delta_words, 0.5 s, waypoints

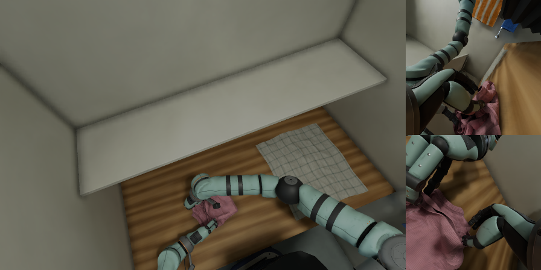R -132 949 236, 16 96 23, -89 25 -40, 25, tips 13 21 104, 18 58 105, 3 58 105. L -68 950 144, 41 74 53, -67 64 -37, 25, tips 13 -21 104, 17 -58 105, 4 -58 105. Base. Camera 1003, -9 85 52, 99 11 0

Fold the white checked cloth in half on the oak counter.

R up 50 away 10 tipnear 5 cw 9 tipleft 8 open 1t500500500i500501500m500501500 L left 20 up 36 near 20 tipnear 11 ccw 6 tipleft 8 close 1t500500500i500500500m500500500 B500500500
